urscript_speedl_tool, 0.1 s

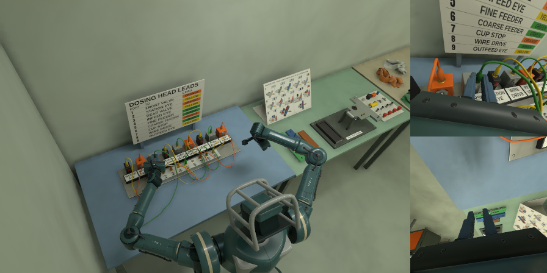R 407 1242 956, 37 91 20, -46 -1 89, 20. L -196 1335 926, -12 33 94, 99 -1 13, 13. Base. Camera 1451, 5 77 63, 100 -7 0

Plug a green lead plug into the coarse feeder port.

speedl(in_tool([0.000, 0.000, 0.000, 0.00, 0.00, 0.00]), a=5) # right
rq_move(209) # right
speedl(in_tool([0.020, -0.030, 0.083, 0.00, 0.00, 0.00]), a=5) # left
rq_move(236) # left
set_base([0.000, 0.000, 0.00])
